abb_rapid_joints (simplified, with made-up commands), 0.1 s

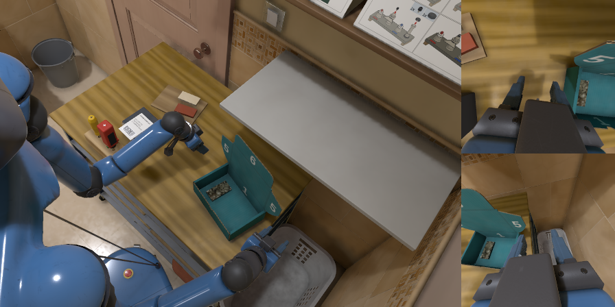R joints 9 -5 125 23 -70 -24, 549 -206 236, 78 25 -57, 31 -95 0, 52. L joints 5 2 109 1 -85 -2, 536 256 117, 44 3 -90, 6 -100 0, 54. Torso joints 775. Base. Camera 212 -401 1241, 31 43 -85, 87 -49 7
T_ROB_R: MoveAbsJ [9.0,-4.8,125.3,23.2,-70.0,-24.4], v10, fine, tool0;
T_ROB_R: g_MoveTo 51.9;
T_ROB_L: MoveAbsJ [5.5,2.3,108.9,0.9,-85.3,-1.7], v10, fine, tool0;
T_ROB_L: g_MoveTo 54.3;
Set_torso [774.7];
Set_base [0.0,0.0,0.0];

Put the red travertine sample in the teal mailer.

T_ROB_R: MoveAbsJ [8.9,-4.8,125.2,23.1,-70.0,-24.3], v10, fine, tool0;
T_ROB_R: g_MoveTo 52.4;
T_ROB_L: MoveAbsJ [11.8,6.1,103.4,4.7,-86.0,-13.5], v300, fine, tool0;
T_ROB_L: g_MoveTo 56.8;
